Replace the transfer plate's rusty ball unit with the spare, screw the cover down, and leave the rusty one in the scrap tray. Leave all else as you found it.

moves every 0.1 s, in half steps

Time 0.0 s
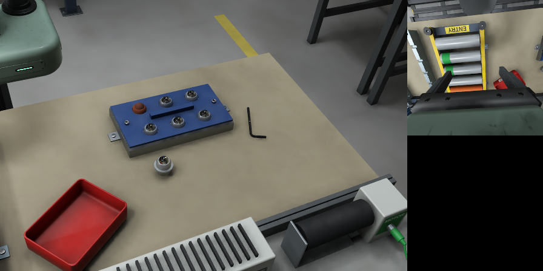C545 R396633396500600500590500543110e374548480

R500500500500500500460
R516500507500504500460
R543500519500512500460
R569500532500520500460
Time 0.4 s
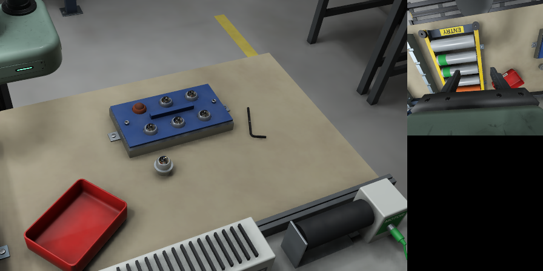C545 R402633399500600500593500537055e375548481

R588500540500526500460
R597500545500528500476
R600500545500528500500
R599500544500530500500
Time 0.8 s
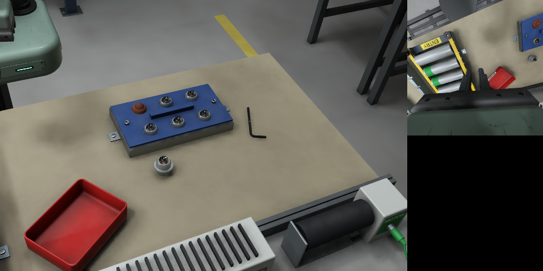C545 R423633409499600500599501516016e378548483

R599500544500530500500
R600500545502530499500
R599502544500530497500
R596508543499530498500
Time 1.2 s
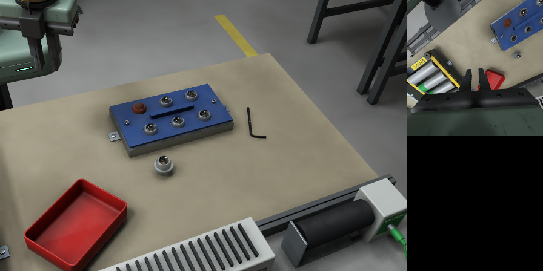C545 R445633418500600500600500494016e384549481

R597516545500530500500
R593530543502530499500
R587546538502530499500
R575564532500528500500
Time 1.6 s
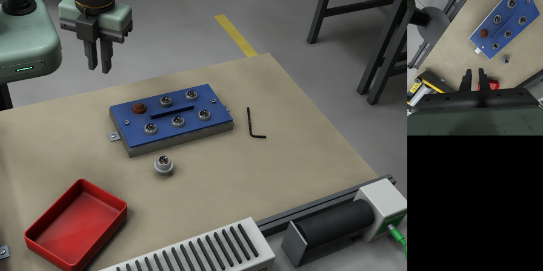C545 R464641428500600500596501471016e394552478

R561582528500528500500
R543594522499530498500
R527600512499530498500
R515590506499526498500
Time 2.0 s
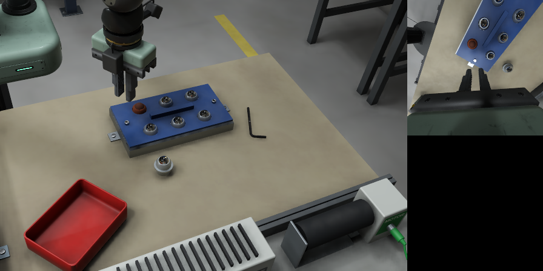C545 R473662432499600500587500451016e406558475

R505574503500520500500
R500544500500514500500
R499518498
hold
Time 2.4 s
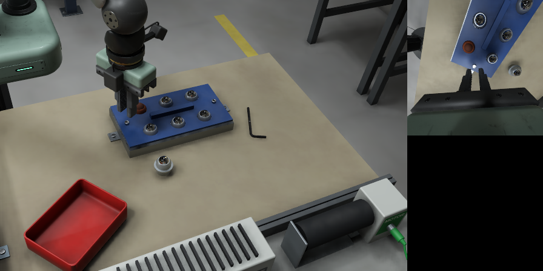C545 R473670432499600500583500444016e411561473

hold
R501502502
R500514503
R498526504
R498528501
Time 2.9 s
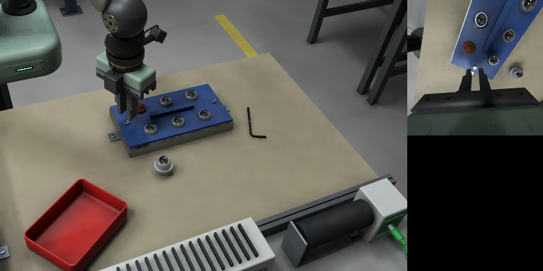C545 R473673432500600500583500444016e412562472

R500526500
R500524500
R500522500
R500512500
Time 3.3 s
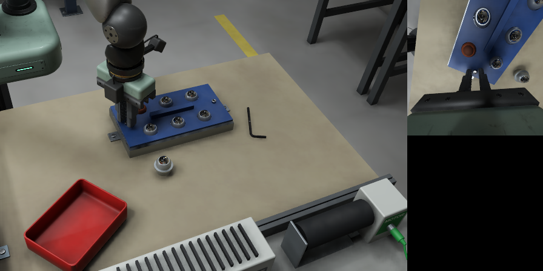C545 R473679432499600500583500444016e414563471

hold
hold
R500500500502476499484
R500500500502450499500
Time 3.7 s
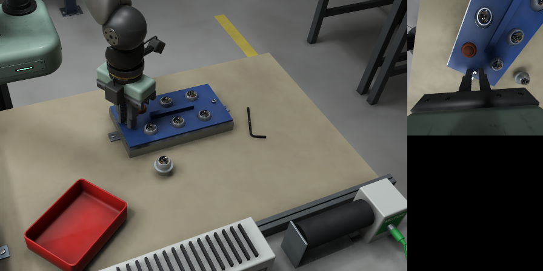C545 R473679433500600500587500450015e414564470

R499500498499426498500
R499500498499408498500
R500500500500402500500
R502500499500400500500
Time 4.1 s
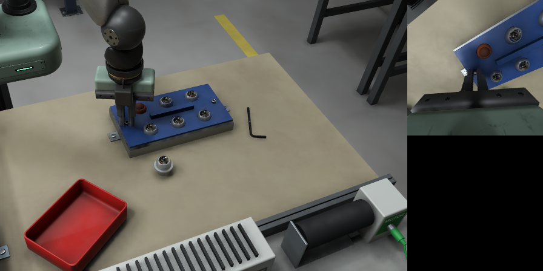C545 R473679433500600500599500512009e411563466

R502500499500400500500
R502500499500400500500
R502500499499400498500
R502500499499400498500
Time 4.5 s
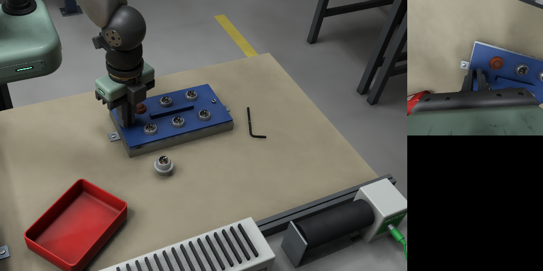C545 R473679433500600500563500577009e408564461

R502500499500398500500
R502500499500398500500
R502500499499400498500
R503500500499400498500
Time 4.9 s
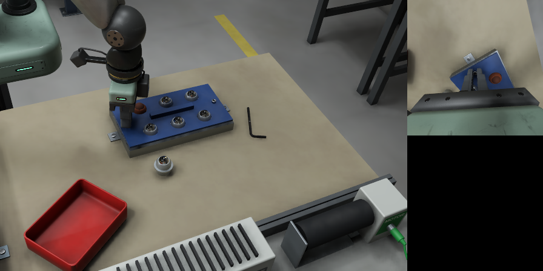C545 R473679432500600500492500600009e405565455

R503500500500400500500
R503500500500400500500
R501500502500398500500
R501500502502398499500
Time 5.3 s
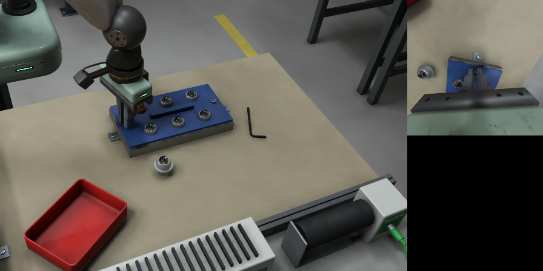C545 R473679432500600500425500566009e402567449

R501500502502400499500
R501500502500400500500
R501500502500400500500
R501500502502400499500
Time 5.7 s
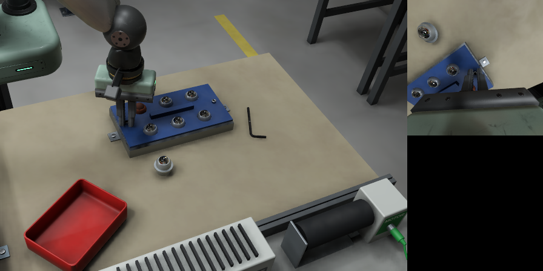C545 R473679432500600500400500496009e398571443

R501500502502400499500
R501500502500406500500
R500500503500442500500
R500500503502480499500
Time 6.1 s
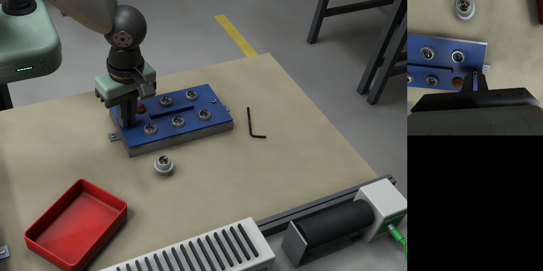C545 R473679432500600500422500438009e395574437

hold
hold
R498500501500524500510
R498500501500552500508
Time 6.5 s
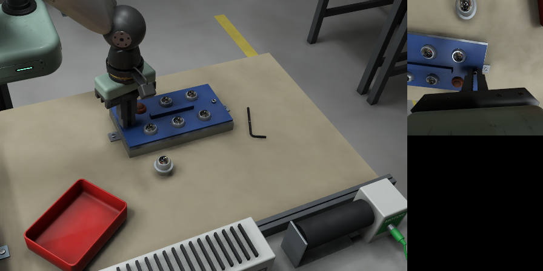C545 R473679432500600500419500442013e395574437

R500500500500578500500
R500500500501600502500
R500498500500610500500
R500500500500610500500
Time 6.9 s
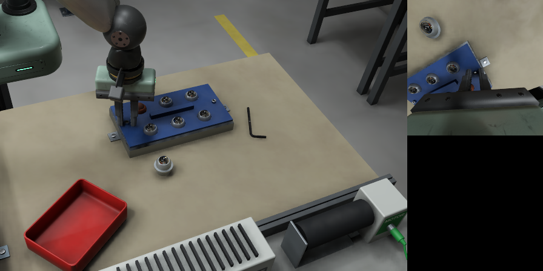C545 R473679432500600500400500508017e399570444

R500500500500610500500
R500500500500610500500
R500500500500610500500e513490526
R500500500500610500500
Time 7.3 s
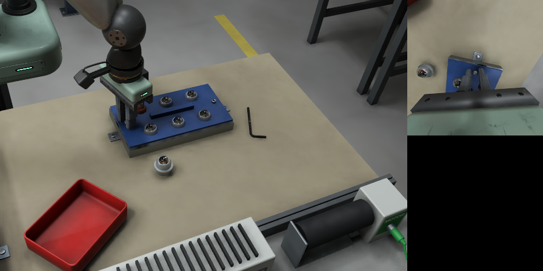C545 R473679432500600500439500579017e402567451

R500500500500610500500
R501498502500608500500
R500500500500610500500
R499500498500610500500
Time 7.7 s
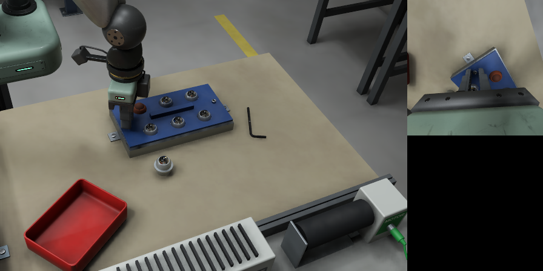C545 R473679432500600500518500598017e406565458

R500500500500610500500
R500500500502610499500
R500500500502610499500
R500500500500610500500
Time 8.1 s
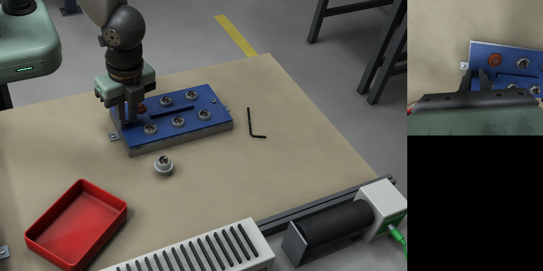C545 R473679432501600500585499552017e409564464

R500500500501610502500
R500500500501608502500
R500500500500608500500
R500500500500610500500
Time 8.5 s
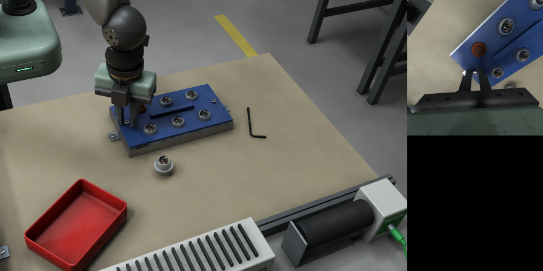C545 R473679432500600500596500472017e413563469

R500500500500610500500
R500500500500610500500
R500500500500610500500
R500500500500610500500
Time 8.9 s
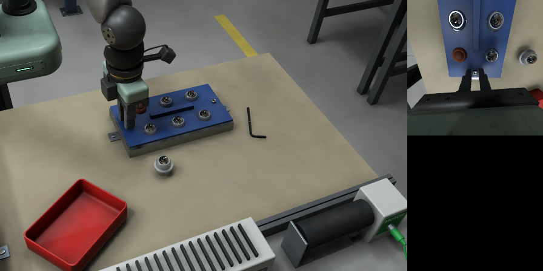C545 R473679432500600500543500410017e417564475

R500500500500610500500
R500500500500602500500
R500500500500564500500
hold
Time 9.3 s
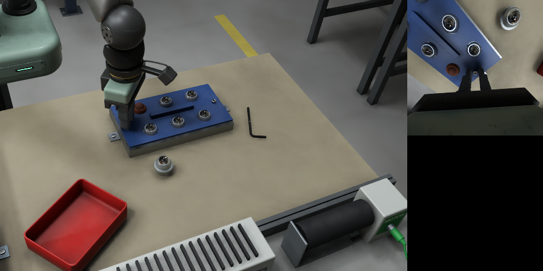C545 R473679432501600500476500403017e420564480

hold
hold
R500500500500476500484
R500500500500450500500
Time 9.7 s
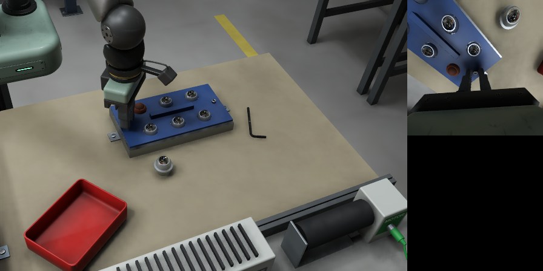C545 R473679433501600500482500402017e419564480

R500500500500422500500
R500500500500400500500
R500500500500392500500
R500500500500390500500
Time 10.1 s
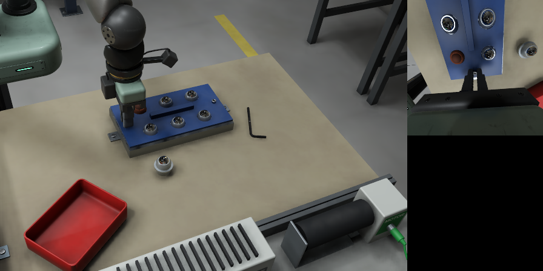C545 R473679432500600500549500413008e416564475

R500500500500390500500
R500500500500390500500
R500500500500390500500
R500500500500390500500
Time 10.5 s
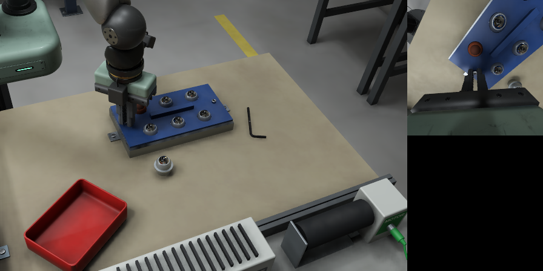C545 R473679432500600500598500478008e413563470

R500500500500390500500
R500500500500392500500e479502468
R500500500500392500500
R500500500500390500500
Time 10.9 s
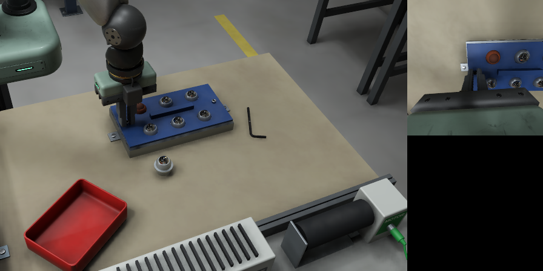C545 R473679432500600500582500557008e409564463

R500500500500390500500
R500500500500390500500
R500500500500390500500
R500500500500390500500
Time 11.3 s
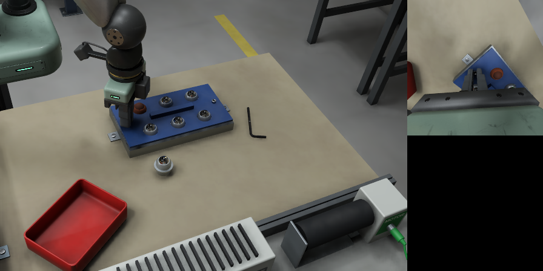C545 R473679432500600500512500599008e406565457

R500500500500390500500
R500500500500390500500
R500500500500390500500
R500500500500390500500
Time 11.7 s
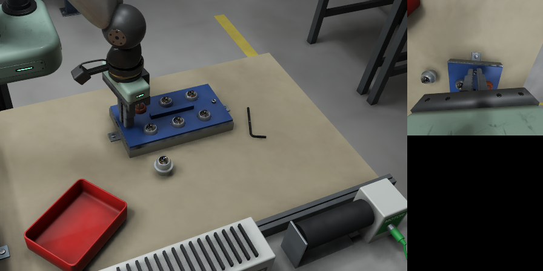C545 R473679432500600500434500575008e402567451

R500500500500390500500
R500500500500390500500
R500500500500390500500
R500500500500390500500
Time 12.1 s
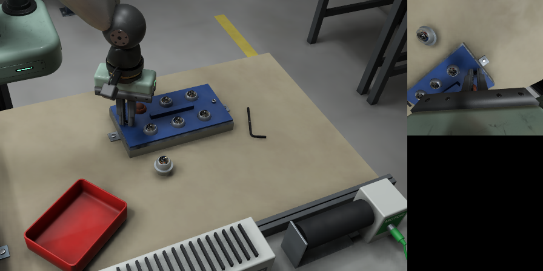C545 R473679432500600500400500501008e398570444

R500500500500390500500
R500500500500398500500e480526459
R500500500500438500500
R500500500502478499500
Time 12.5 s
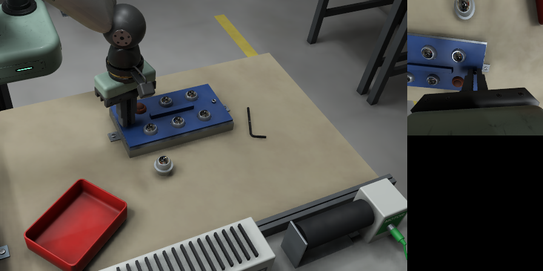C545 R473679432500600500422500438008e395574436

hold
hold
R500500500501524502510
R500500500501552502508
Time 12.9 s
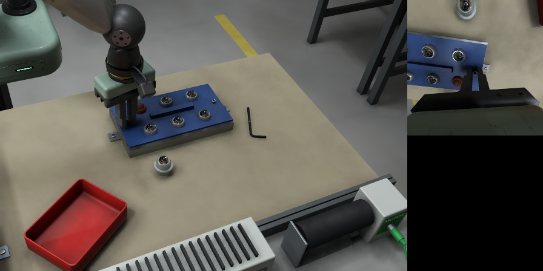C545 R473679432500600500419500442018e395574437

R501500502500578500500
R500500500500598500500
R500500500500608500500
R500500500500610500500
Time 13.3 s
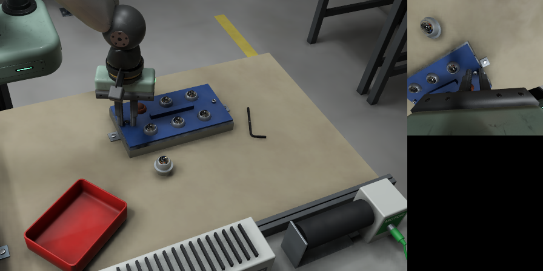C545 R473679432500600500400500507016e398570443

R500500500500610500500
R500500500500610500500
R500500500500610500500
R500500500501610502500
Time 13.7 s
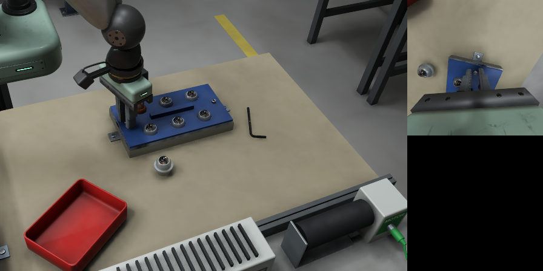C545 R473679432501600500439500579016e402567451

R500500500501610502500
R500500500500610500500
R501500502500610500500
R500500500500610500500
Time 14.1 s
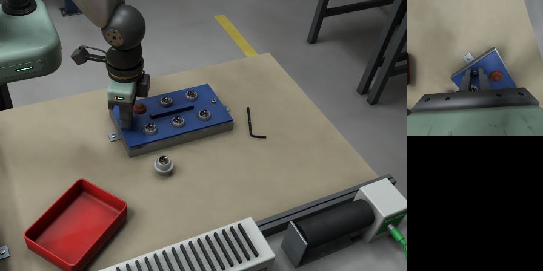C545 R473679432500600500518500598016e406565458

R500500500500610500500
R498500501500610500500
R500500500501610502500
R500500500501610502500
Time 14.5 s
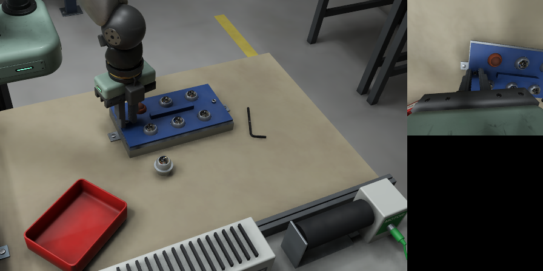C545 R473679432500600500585500552016e410564464

R500500500500608500500
R500500500500610500500
R500500500500610500500
R500502500500610500500
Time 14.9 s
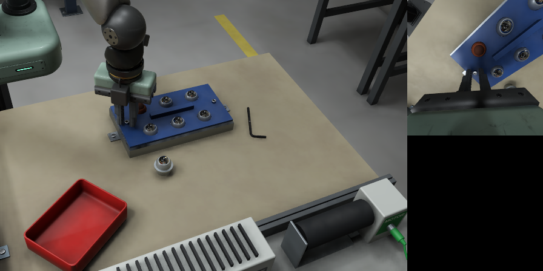C545 R473679432500600500596500472016e413563470

R500500500500610500500
R500500500500610500500
R500500500500610500500
R500502500500610500500
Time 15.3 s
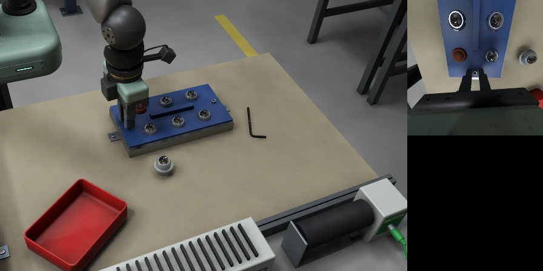C545 R473679432500600500543500410016e417564476

R500502500500610500500
R500500500500602500500e512504518
R500498500500562500500
R500500500500522500500
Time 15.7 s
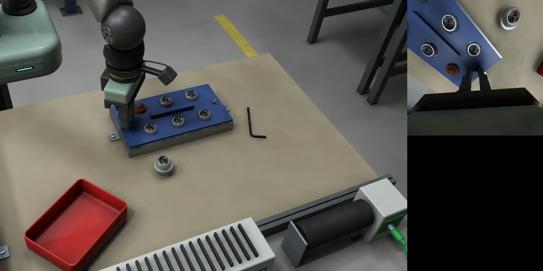C545 R473679432501600500476500403016e419564480

hold
R500500500
R500500500500494500484
R500500500500476500500
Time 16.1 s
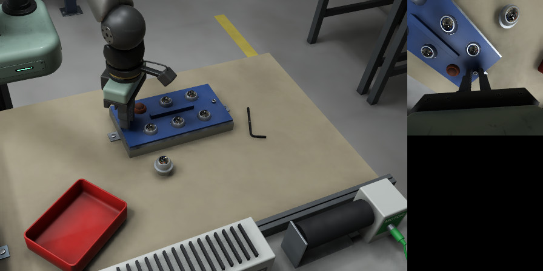C545 R473679433501600500476500403012e419564480

R500500500500452500500
R500500500500424500500
R500500500500402500500
R500500500500392500500
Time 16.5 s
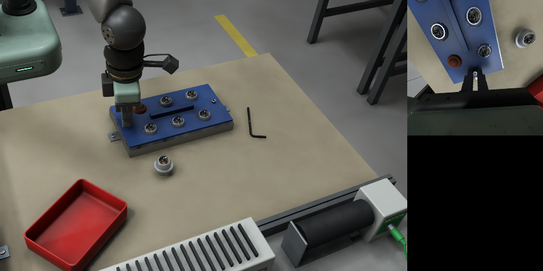C545 R473679432500600500529500404009e417564476

R500500500500390500500
R500500500500390500500
R500500500500390500500
R500500500500390500500
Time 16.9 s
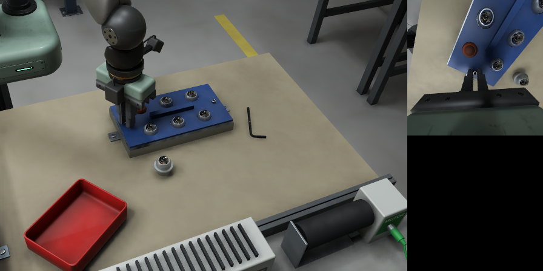C545 R473679432500600500591500458009e414563470

R500500500500390500500
R500500500500390500500
R500500500500390500500
R500500500500390500500
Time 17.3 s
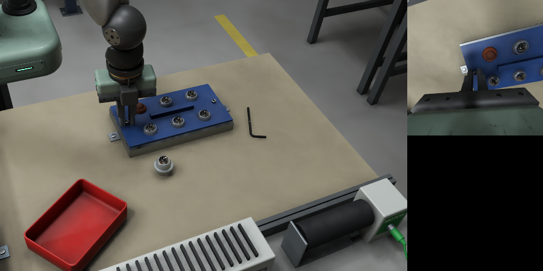C545 R473679432500600500592500539009e410564465

R500500500500390500500
R500500500500390500500
R500500500500390500500
R500500500500390500500
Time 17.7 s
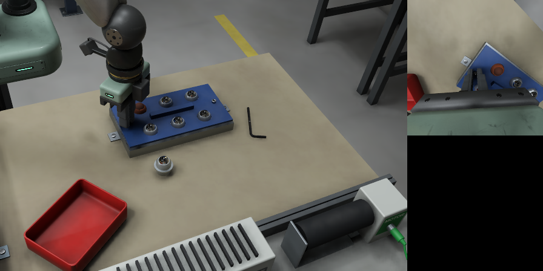C545 R473679432500600500532500595009e407564459

R500500500500390500500
R500500500500390500500
R500500500500390500500e480510462
R500498500500390500500
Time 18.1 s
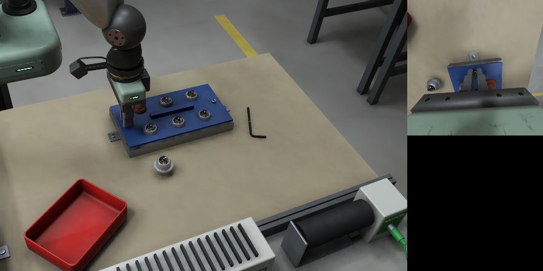C545 R473679432500600500451500587009e403566452

R500498500500390500500
R500498500500390500500
R500498500500390500500
R500498500500390500500
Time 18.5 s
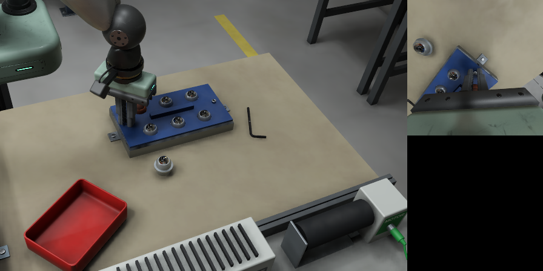C545 R473679432500600500402500522009e399569445

R500498500500392500500
R500498500500392500500
R500498500500398500500
R500498500500436500500
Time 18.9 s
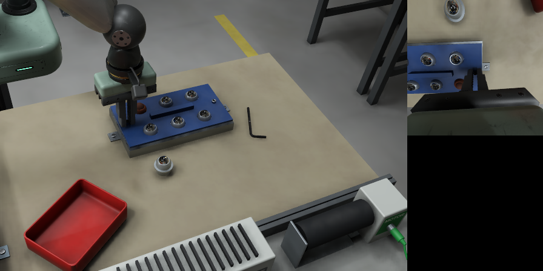C545 R473679432500600500417500445009e395574438

R500498500500478500500
hold
hold
R500498500500500500500
R500498500500504500510
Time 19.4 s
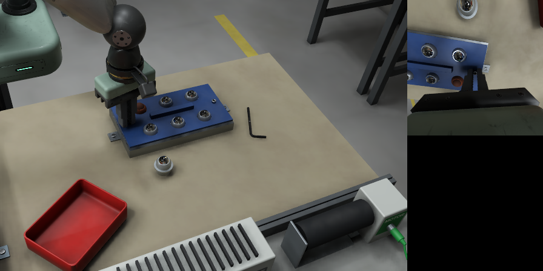C545 R473679432500600500422500437009e395574437

R500498500500524500507
R500500500500548500500
R500500500500576500500
R498500501501598502500
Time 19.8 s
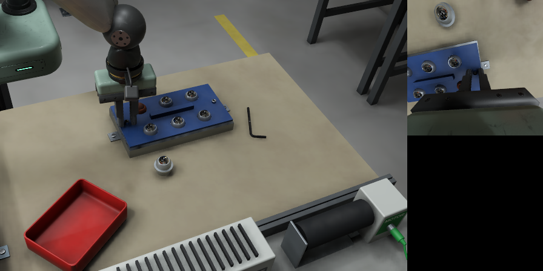C545 R473679432500600500403500477016e397572440

R501500502500608500500
R500500500500610500500
R500500500500610500500
R500500500500610500500
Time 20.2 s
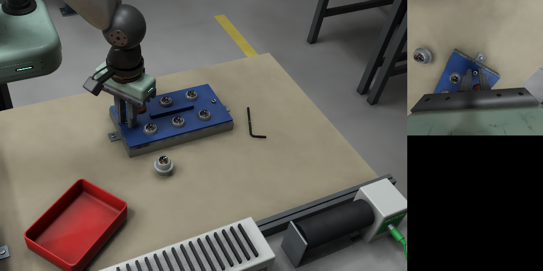C545 R473679432500600500418500557016e401568448

R500500500500610500500
R500500500500610500500
R500500500500610500500
R500500500500610500500
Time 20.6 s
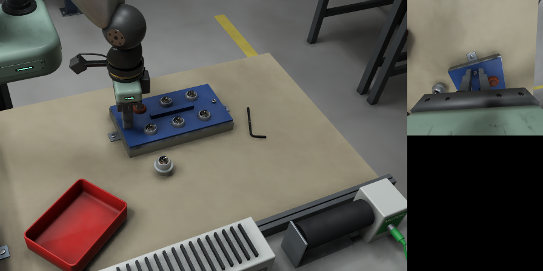C545 R473679432500600500487500599016e405565455

R500500500500610500500
R500500500500610500500
R500498500500610500500
R500500500500610500500
